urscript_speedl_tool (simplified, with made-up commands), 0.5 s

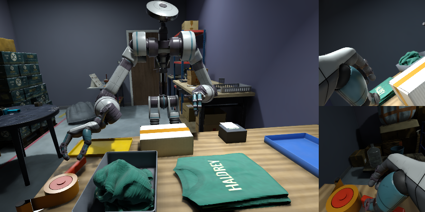R -373 379 653, -5 70 -71, -99 -11 -4, 32, tips 21 32 153, 30 84 154, 6 86 154. L 213 298 986, -14 69 -71, 13 73 68, 34, tips 21 -30 153, 30 -85 154, 6 -85 155. Base. Camera 473, -1 26 97, 100 3 0

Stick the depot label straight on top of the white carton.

right: speedl(in_tool([0.004, -0.020, -0.030, 0.25, -0.52, -0.43]), a=5)
right: rq_move(214)
right: set_thumb([0.002, 0.024, -0.005])
right: set_index([0.000, -0.014, -0.003])
right: set_middle([0.000, -0.008, -0.002])
left: speedl(in_tool([-0.213, 0.103, -0.052, 0.10, -0.23, -0.21]), a=5)
left: rq_move(181)
left: set_thumb([0.000, 0.000, 0.000])
left: set_index([0.000, 0.000, 0.000])
left: set_middle([0.000, 0.000, 0.000])
set_base([0.000, 0.000, 0.000])
